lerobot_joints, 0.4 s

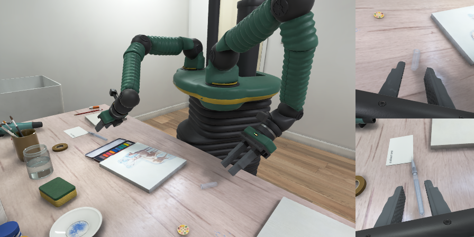R joints -19 80 47 74 80 -90 143, 551 24 67, 49 -59 -64, -77 -64 0, 36. L joints 95 56 -22 134 82 66 -13, 135 449 64, 76 5 -64, 6 -100 0, 36. Torso joints 633. Base. Camera 431 977 458, -22 -90 -36, -97 24 0
{"right_j1.pos": -19.0, "right_j2.pos": 80.4, "right_j3.pos": 46.6, "right_j4.pos": 73.8, "right_j5.pos": 79.9, "right_j6.pos": -90.1, "right_j7.pos": 142.7, "right_grip.pos": 33, "left_j1.pos": 94.8, "left_j2.pos": 55.9, "left_j3.pos": -22.0, "left_j4.pos": 134.1, "left_j5.pos": 81.9, "left_j6.pos": 66.4, "left_j7.pos": -13.3, "left_grip.pos": 33, "t1.pos": 632.9, "forward.pos": 0.0, "left.pos": 0.0, "turn_left.pos": 0.0}

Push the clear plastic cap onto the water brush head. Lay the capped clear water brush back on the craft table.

{"right_j1.pos": -17.4, "right_j2.pos": 82.2, "right_j3.pos": 44.9, "right_j4.pos": 72.9, "right_j5.pos": 78.2, "right_j6.pos": -87.5, "right_j7.pos": 142.5, "right_grip.pos": 33, "left_j1.pos": 93.3, "left_j2.pos": 58.9, "left_j3.pos": -18.2, "left_j4.pos": 134.1, "left_j5.pos": 87.7, "left_j6.pos": 64.4, "left_j7.pos": -15.8, "left_grip.pos": 33, "t1.pos": 632.8, "forward.pos": 0.0, "left.pos": 0.2, "turn_left.pos": 0.0}
